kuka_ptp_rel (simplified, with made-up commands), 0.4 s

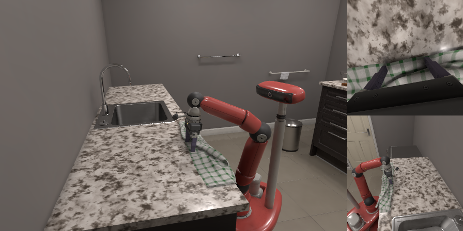R joints 104 -21 41 83 16 105 -14, 291 -183 925, 8 -9 -99, -71 -70 0, 100. Torso joints 183. Camera 1134 317 1415, -77 -54 -33, -57 82 -3

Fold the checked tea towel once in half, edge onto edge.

PTP_REL {A1 0.22, A2 1.65, A3 1.92, A4 -1.12, A5 -0.85, A6 -0.76, A7 0.54}
